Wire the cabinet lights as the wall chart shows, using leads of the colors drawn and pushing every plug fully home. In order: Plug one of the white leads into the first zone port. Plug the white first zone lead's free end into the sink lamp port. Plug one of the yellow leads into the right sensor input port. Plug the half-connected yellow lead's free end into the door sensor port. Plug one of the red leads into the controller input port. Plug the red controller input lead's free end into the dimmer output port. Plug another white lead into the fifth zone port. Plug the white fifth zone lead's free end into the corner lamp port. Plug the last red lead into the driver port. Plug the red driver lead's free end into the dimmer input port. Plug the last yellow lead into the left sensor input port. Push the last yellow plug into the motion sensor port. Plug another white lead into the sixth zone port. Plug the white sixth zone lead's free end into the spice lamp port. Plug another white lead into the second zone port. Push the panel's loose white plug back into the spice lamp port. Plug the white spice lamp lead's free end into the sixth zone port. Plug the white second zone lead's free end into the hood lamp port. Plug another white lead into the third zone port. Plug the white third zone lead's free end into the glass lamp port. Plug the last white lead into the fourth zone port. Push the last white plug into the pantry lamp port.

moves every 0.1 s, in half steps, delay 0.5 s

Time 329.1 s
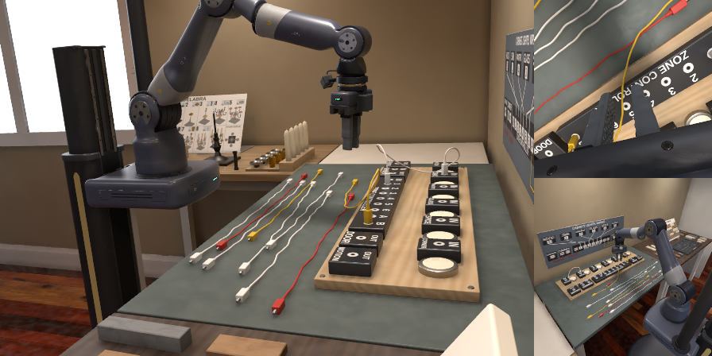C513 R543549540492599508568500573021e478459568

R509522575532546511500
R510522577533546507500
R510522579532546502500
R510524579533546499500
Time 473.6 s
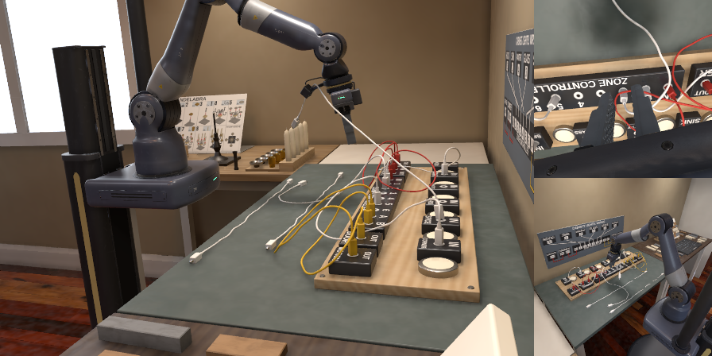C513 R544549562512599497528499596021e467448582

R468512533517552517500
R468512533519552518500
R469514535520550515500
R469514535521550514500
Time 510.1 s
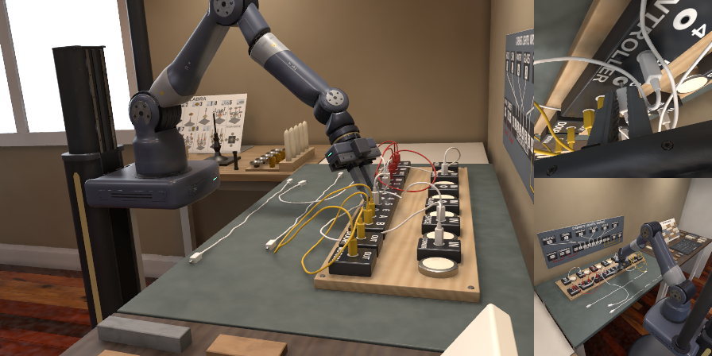C513 R549572512529581448587500549012e480463566

R498522501
R498524501
R498514501
R498506501
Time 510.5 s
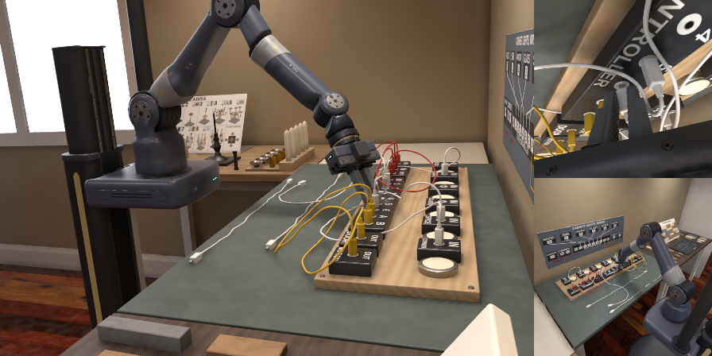C513 R549573512529580448587500549012e481464566

R498502501
hold
R498500501
hold
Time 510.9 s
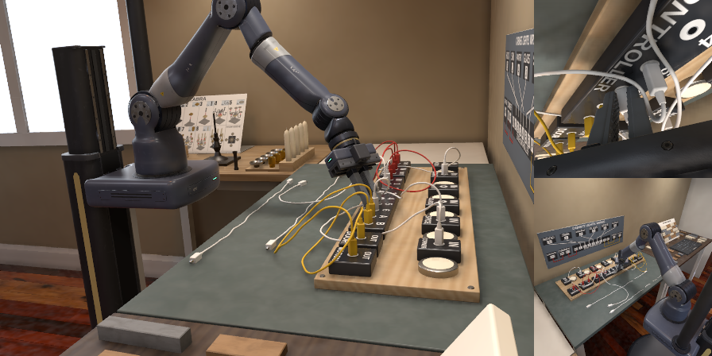C513 R549574512529580447587500549012e482465566

hold
R498500501501500502510
R498500501501500502509
hold
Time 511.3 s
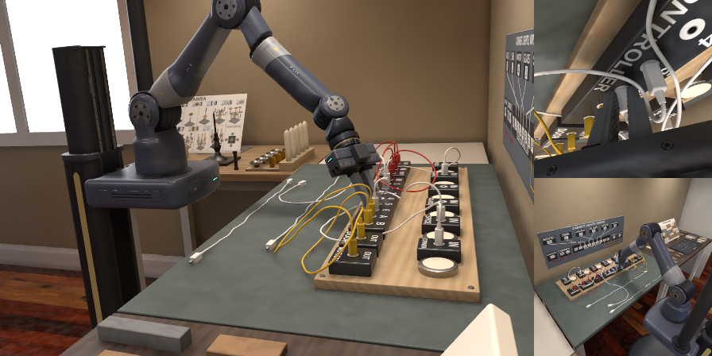C513 R549574512529580448587500549012e482465566

hold
R500492503
R496476508
R493454513503500498500
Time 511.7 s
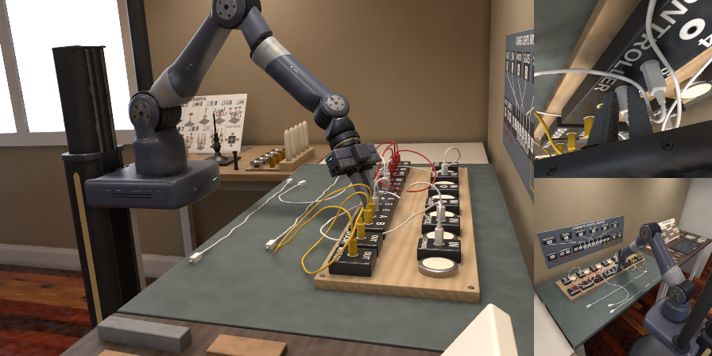C513 R549574512528581449587501549021e482465566

R488428520512506498500
R481410528523514497500
R477398542535522495500
R469408558543526496500
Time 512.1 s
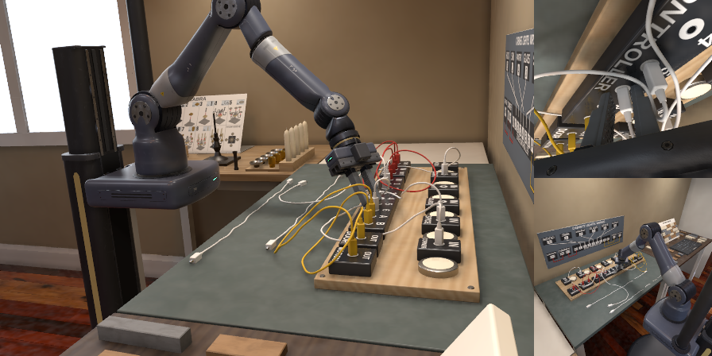C513 R549571513528581449587500549021e481463566

R461444582549526494500
R456484599549528494500
R455508600550528496500
R456520599550528496500
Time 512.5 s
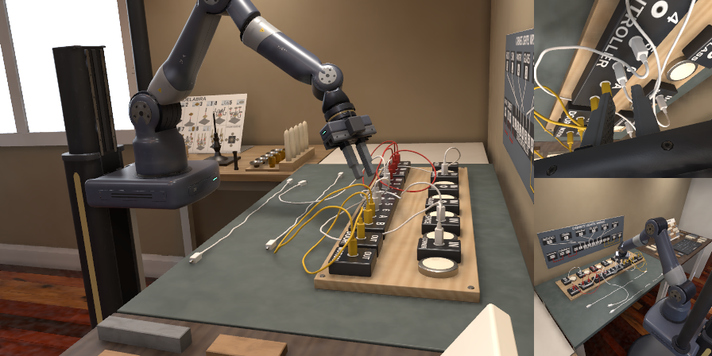C513 R545552520526589462592489537021e470452571

R455526595550530496500
R455528595550530496500
R457528593550528496500
R458526595552528494500
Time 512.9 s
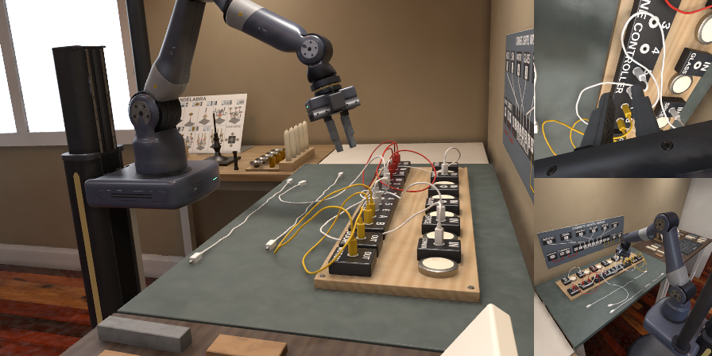C513 R536549540525596491596476512021e460445575

R457526593550528496500
R455528597550530496500
R455530600549530494500
R452530603549528494500
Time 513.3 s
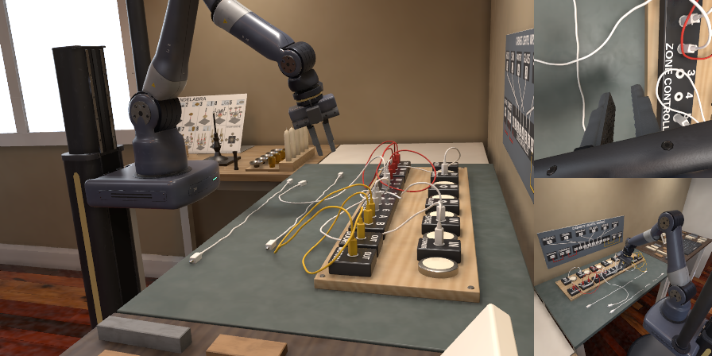C513 R527555561529594520595474482021e456443577

R451532608550528496500
R457536606547526495500
R470544591540522496500
R482550571530518496500
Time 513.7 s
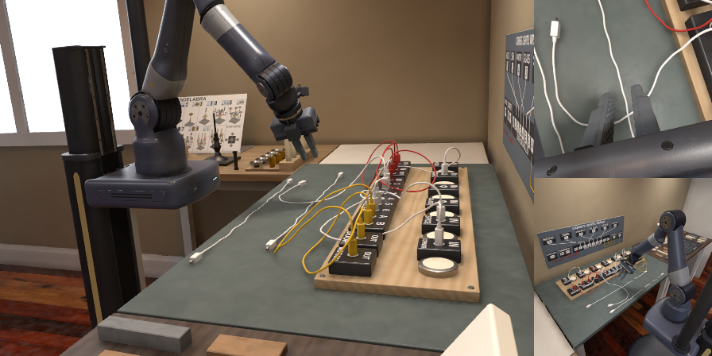C513 R518561582540580544587482454021e455442576

R493550546516510498500
R501542527
R504528515503500500500
R502514509
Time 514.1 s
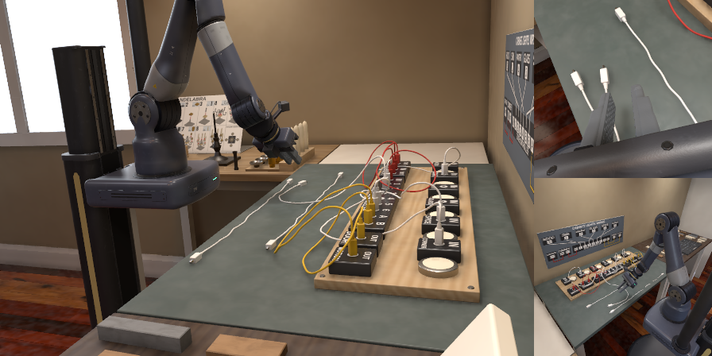C513 R511568601550564558578496437021e466449574

R500506503
hold
hold
hold
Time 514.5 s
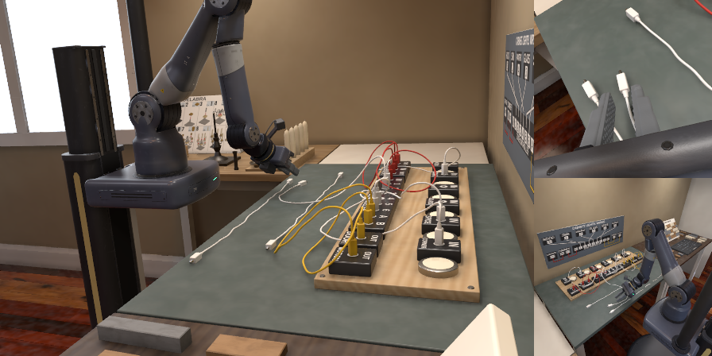C513 R511577608554559560575500434021e478458573

R510504512500498500500
R520512525500496500500
R525524531500496500500
R525530528500496500500
R517528522
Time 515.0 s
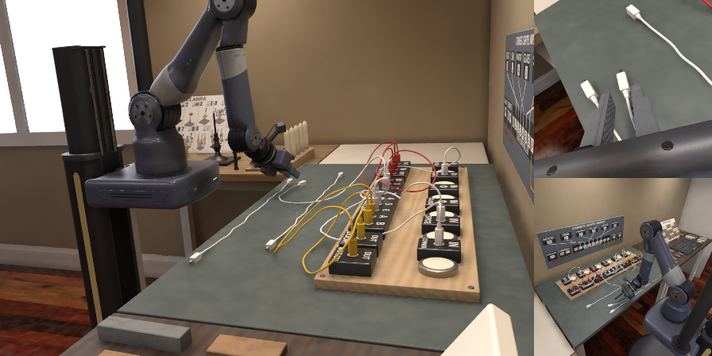C513 R511578608554559561575500434021e479459572

R510518512
R504508505
hold
hold
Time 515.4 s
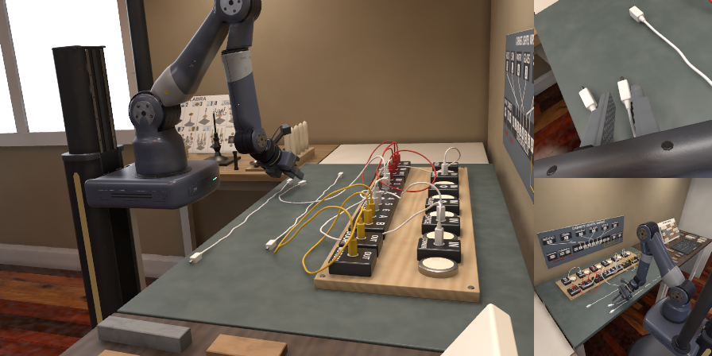C513 R516582614552559562577500436021e486464578

R497498500500500500479
hold
R499500498
hold
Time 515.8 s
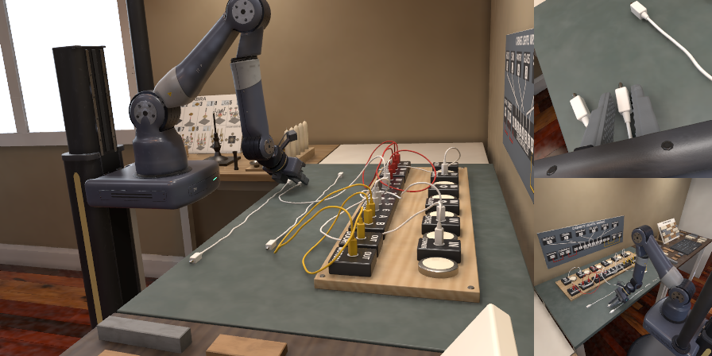C513 R518585616551559562577500436021e488467579

R499496498
R499480498497500500500
R502458499495496497500
R512436498487486493500
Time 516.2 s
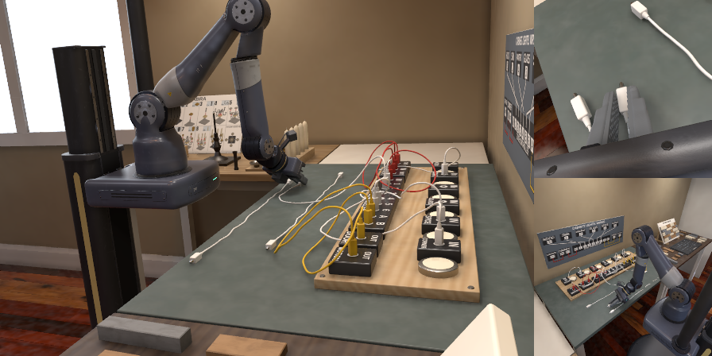C513 R518585616551559563577500436012e488467579

R524422498476474489500
R550426496468466485500
R576438493463464483500
R588450491463464483500
R589454493462462482500
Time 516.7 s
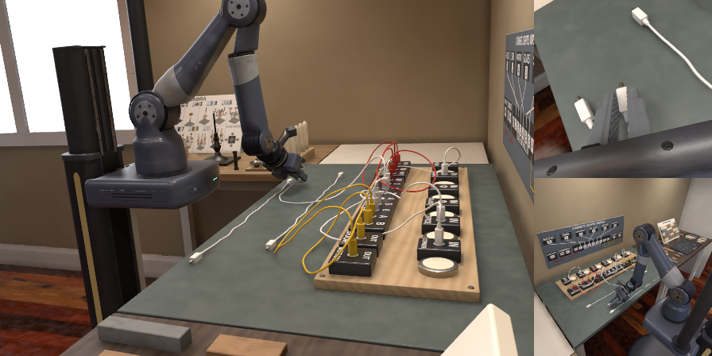C513 R518579616551560562579497438012e481458581

R583460492459462481500
R581462492459462481500
R579462493462462482500
R579462493462460482500
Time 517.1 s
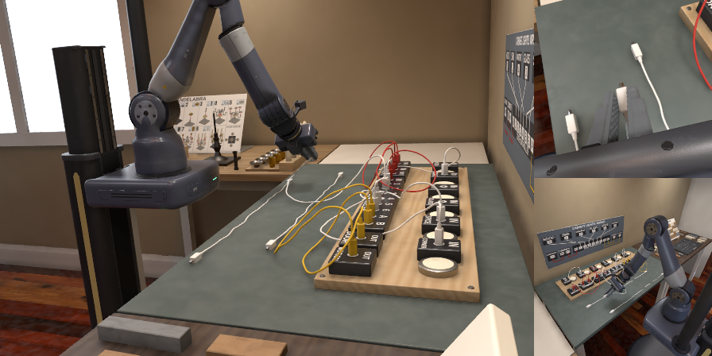C513 R531564615543569558590475463012e469448588

R576466493459460481500
R576468493459462481500
R579472493462462482500
R581476492462462482500
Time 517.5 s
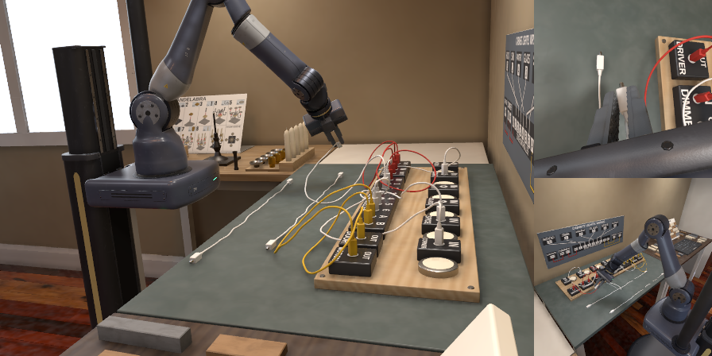C513 R550556614538579547590457499012e470448591

R581486492462462482500
R583492492461462480500
R586496493461462480500
R588498491459460481500
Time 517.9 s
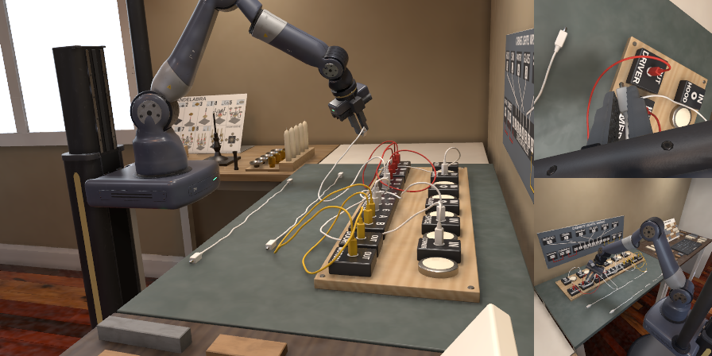C513 R567549613537586534578451539012e476452594

R591500492461460483500
R592506493462462482500
R586528493463462479500
R579552493461462480500
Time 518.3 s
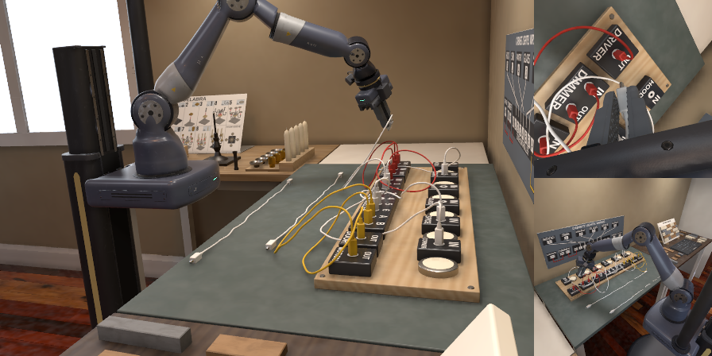C513 R588546611542589518552460575012e485461598

R559570497465466482500
R539580497470470485500
R523570497484482490500
R514556499
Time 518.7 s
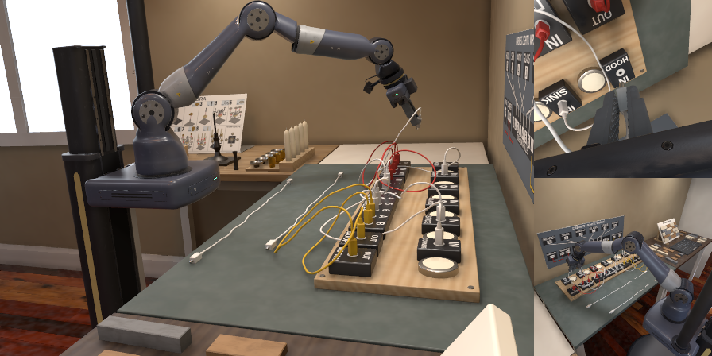C513 R608549610551586506523480595012e497477601

R509534498
R503520498
hold
hold
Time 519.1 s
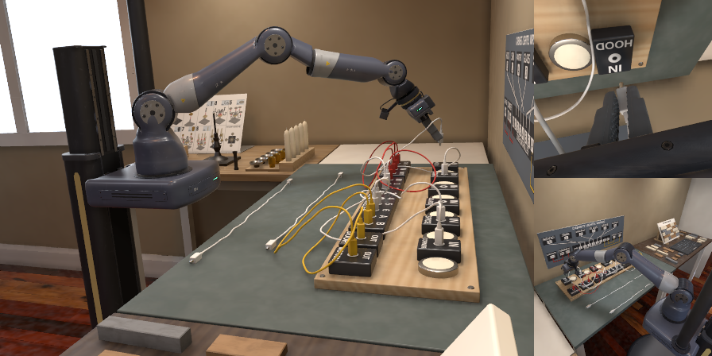C513 R618564609559581499501500600012e504491602

hold
R497498500
hold
R496502498
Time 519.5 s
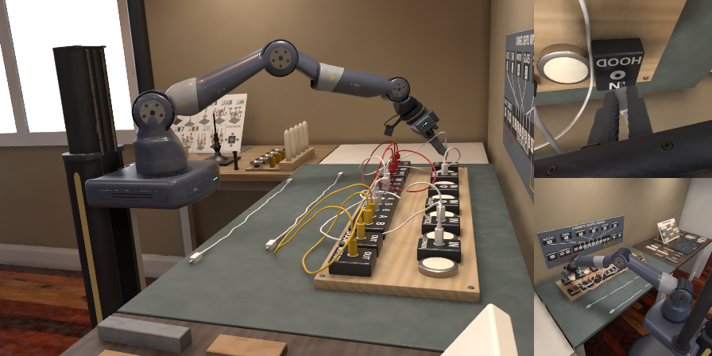C513 R620570609559581500501500600012e505496602

R496506498
R496508498
R496508498
R497508500
R496512501
R496514501
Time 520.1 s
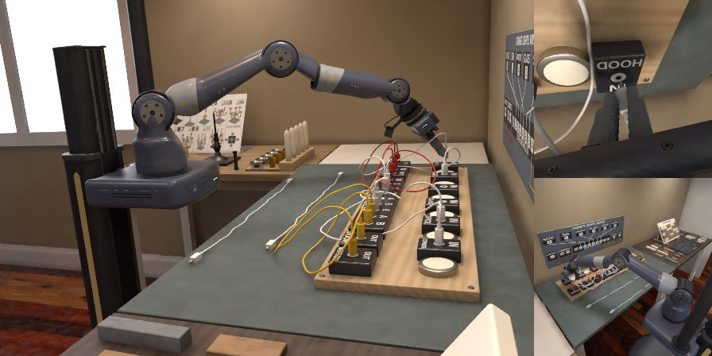C513 R620571609559581500501500600012e506496602

R497516500500500503500
R497518500
R496522501
R496526501
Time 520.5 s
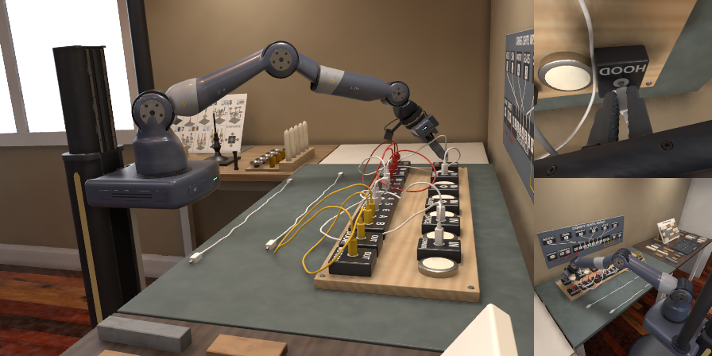C513 R620572609560580499501500600012e506496602

R496528501
R496516501
R496512501
R496506501
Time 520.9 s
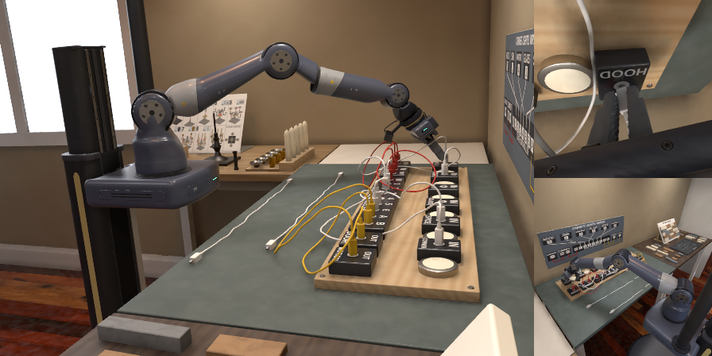C513 R620573609560580499501500600012e506497603

R496502501
R496500501
hold
hold
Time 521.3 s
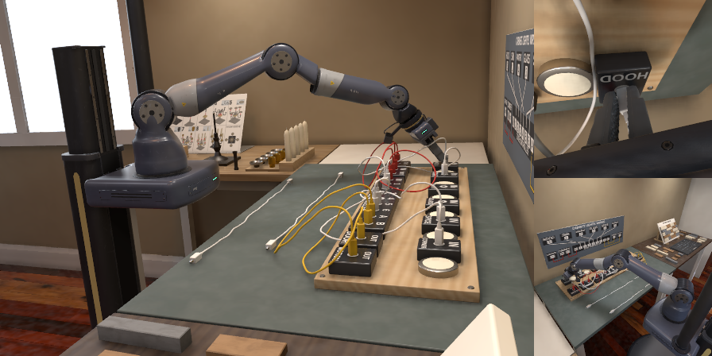C513 R620574609560580499501501600012e506498603

R496500501501500502510
R496500501501500502509
hold
hold
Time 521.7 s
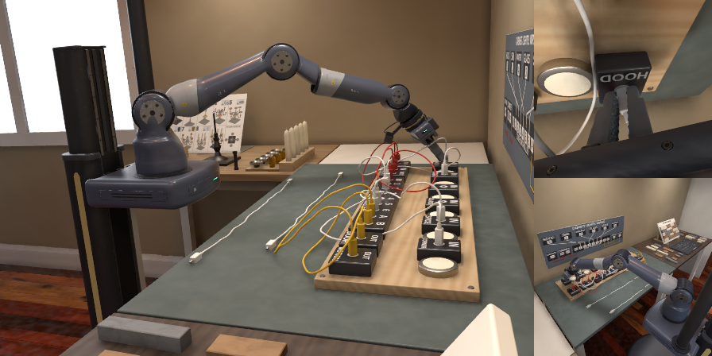C513 R620574609559581499501501600012e506498603

R496492498
R486480498
R473462498
R460440498
R452424500503502500500
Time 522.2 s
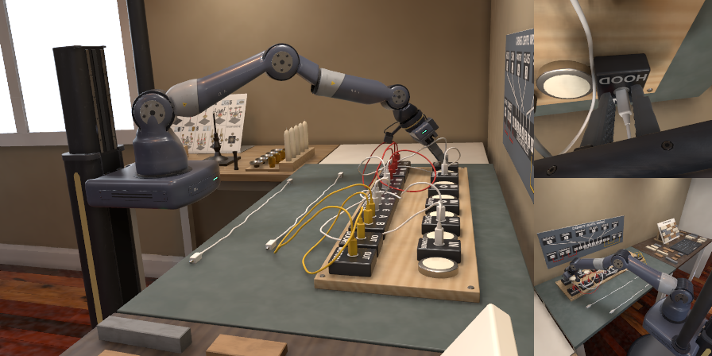C513 R620574609559581499501500600021e506498603

R450414502511510507500
R450414502520520515500
R448428503529528520500
R445448505533532522500
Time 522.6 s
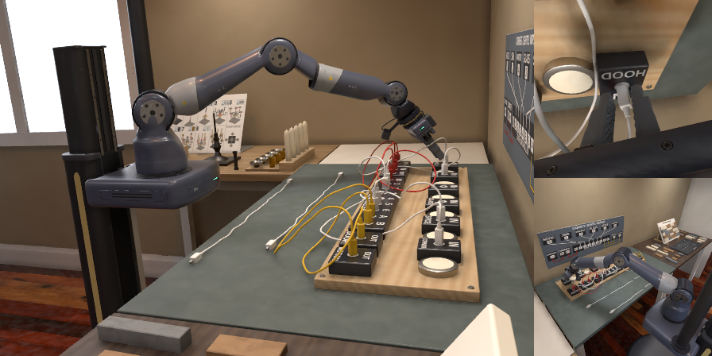C513 R616569609559581499501500600021e502487602

R439470507534534524500
R436484510534534524500
R435492511536534525500
R438496512536534525500
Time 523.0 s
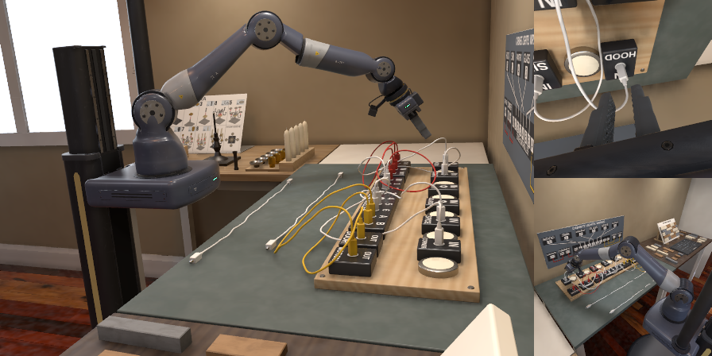C513 R604550610552586503515487598021e494472601

R439500510534534524500
R441500509534534524500
R441502509534534524500
R442506508534534524500
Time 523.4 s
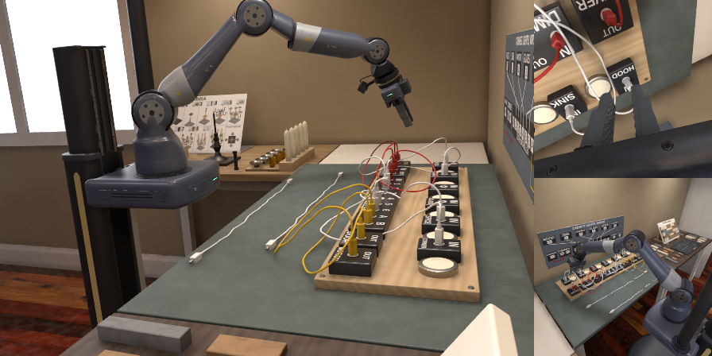C513 R593546611540591513539471587021e489465599

R443512509534534524500
R446518510534534524500
R446524510536532522500
R448528508536532522500
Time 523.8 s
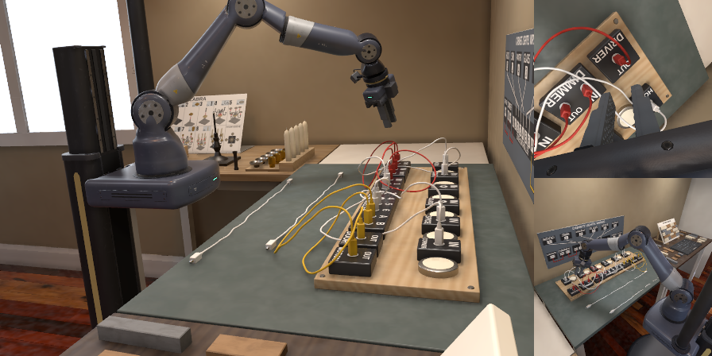C513 R580546614529592528565460565021e485460596

R449530507534534524500
R448532508534534524500
R448534508534534524500
R448538508534534524500
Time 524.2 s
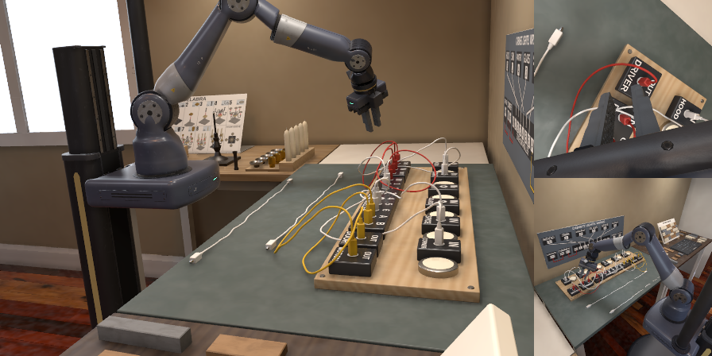C513 R567551616522586547587461531021e482458592

R448542511534534524500
R450544514533532522500
R460550517531528519500
R474550518522522515500
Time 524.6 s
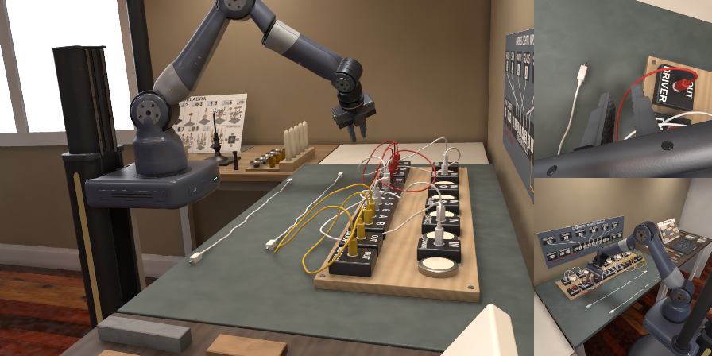C513 R556558618521575562596474498021e482458588

R487548518513514510500
R494540518
R498526514
R499512508
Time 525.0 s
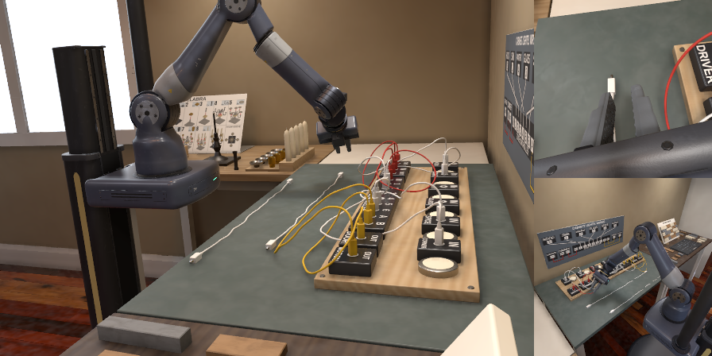C513 R547567621526564573596492473021e485462585

R498506501
hold
R499498498
hold
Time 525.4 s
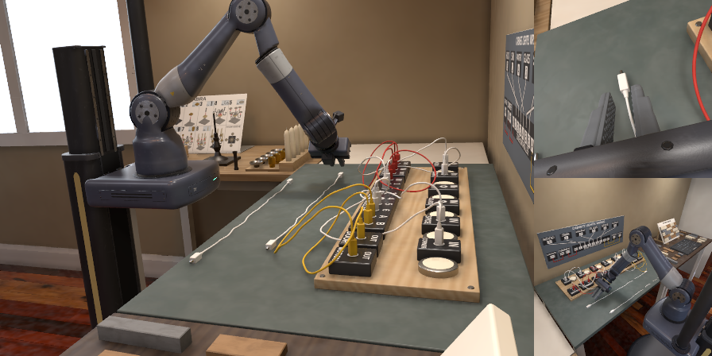C513 R545577625528559576594500465021e490468586

R499498506
R504504517
R509512531
R513524538500502500500
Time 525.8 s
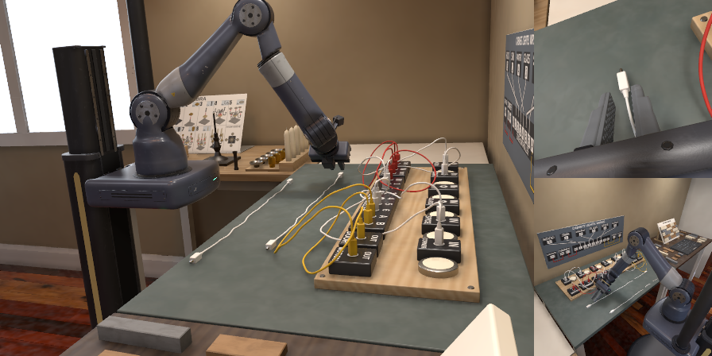C513 R545578625528559576594500465021e491468586

R512530534
R507526525
R503516513
hold
hold
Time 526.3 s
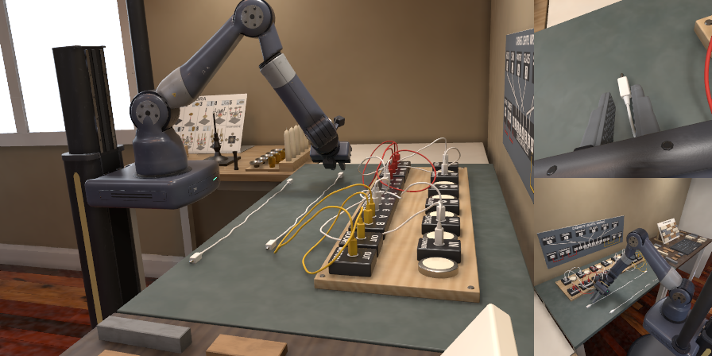C513 R547580630528559575594500465021e493471590

hold
hold
R499500498500500500479
hold
